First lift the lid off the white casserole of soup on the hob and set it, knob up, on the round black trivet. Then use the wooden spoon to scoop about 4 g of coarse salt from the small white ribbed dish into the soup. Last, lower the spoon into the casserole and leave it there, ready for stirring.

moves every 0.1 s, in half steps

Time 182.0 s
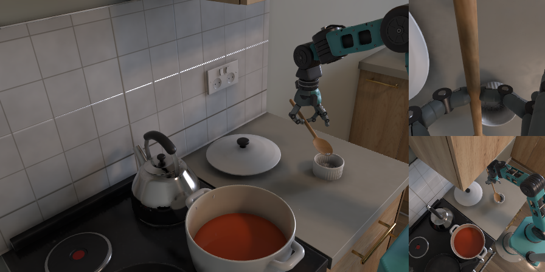C530 R572642509501600500598499518004t500487607i519573619m500507609r481565622

R435450427
R433452428500498500500
R432458427501498501500
R432464424
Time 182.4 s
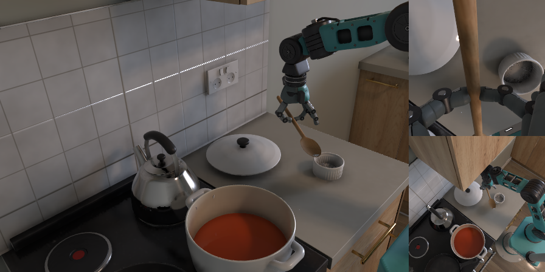C530 R558633494501600501598499518004t500487607i519573619m500507609r481565622

R429472424
R428478422501500499500
R427488421
R427494418
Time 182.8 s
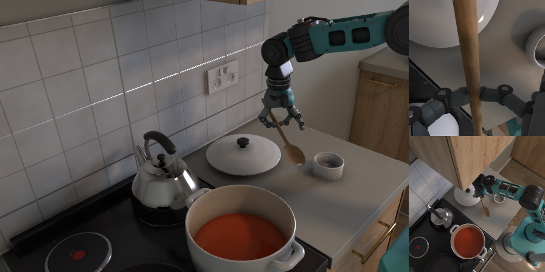C530 R543628477501600502598498518004t500487607i519573619m500507609r481565622

R427502421501500501500
R428504419
R435500424507500505500
R446490430514502509500
